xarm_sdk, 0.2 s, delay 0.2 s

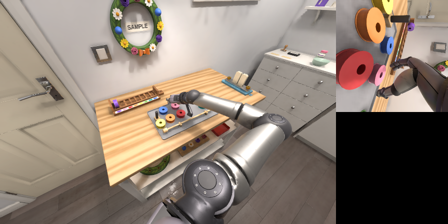R 413 -516 49, 32 -59 -74, 88 47 0, 67, tips 12 0 105, 20 79 106, 5 79 105, -8 34 55. Base. Head -50 45. Camera 101 -65 517, 45 -54 -71, -77 -64 0
arm.set_servo_cartesian([413.2, -516.1, 49.4, -179.9, 41.8, 118.4])
arm.set_gripper_position(703)
arm.move_thumb(12.4, -0.3, 104.8)
arm.move_index(20.0, 78.8, 105.7)
arm.move_middle(5.3, 79.1, 105.5)
arm.move_ring(-8.4, 34.0, 55.4)
base.move(0.0, 0.0, 0.0)
head.move(-50.5, 45.4)

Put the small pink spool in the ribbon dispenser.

arm.set_servo_cartesian([413.0, -515.7, 31.5, -180.0, 41.9, 118.4])
arm.set_gripper_position(704)
arm.move_thumb(12.5, 0.4, 104.8)
arm.move_index(20.0, 79.0, 105.7)
arm.move_middle(5.2, 78.5, 105.5)
arm.move_ring(-8.4, 34.0, 55.5)
